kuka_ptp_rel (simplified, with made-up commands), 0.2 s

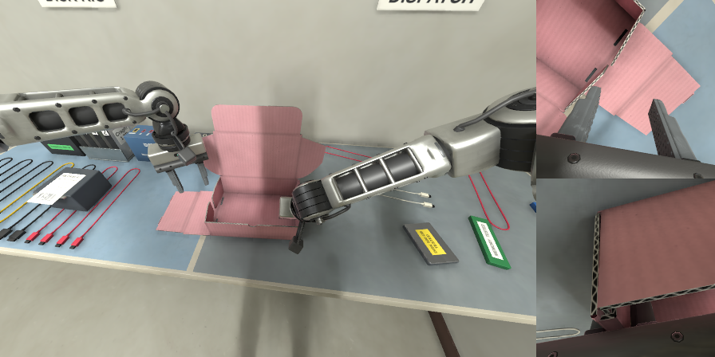R joints 92 24 -124 113 -132 65 -69, 435 -85 24, 46 -2 -89, 7 100 1, 9. L joints 94 44 -99 97 -85 82 -104, 460 193 127, -4 -4 -100, -41 91 -2, 53. Torso joints 456. Base. Head 0 45. Camera 121 0 481, 71 0 -71, 0 -100 0

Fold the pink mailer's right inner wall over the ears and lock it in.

R: PTP_REL {A1 1.01, A2 1.24, A3 -0.92, A4 -2.54, A5 0.74, A6 -4.95, A7 -6.84}
R: GRIP(0.0)
L: PTP_REL {A1 -0.76, A2 2.91, A3 1.06, A4 0.69, A5 -0.91, A6 -1.07, A7 -17.33}
